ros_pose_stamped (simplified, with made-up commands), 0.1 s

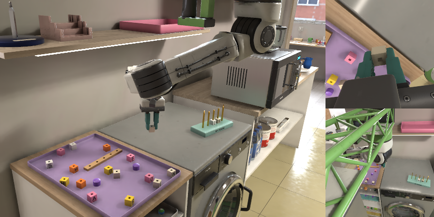R 675 99 128, 0 1 -100, -56 -83 0, 23. Base. Camera -88 896 624, 62 -70 -35, -74 -67 3
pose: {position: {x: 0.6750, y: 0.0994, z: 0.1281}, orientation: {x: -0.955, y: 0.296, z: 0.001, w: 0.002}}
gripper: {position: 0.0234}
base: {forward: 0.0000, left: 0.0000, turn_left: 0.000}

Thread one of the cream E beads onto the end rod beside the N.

pose: {position: {x: 0.6684, y: 0.0430, z: 0.1357}, orientation: {x: -0.934, y: 0.358, z: -0.001, w: 0.000}}
gripper: {position: 0.0144}
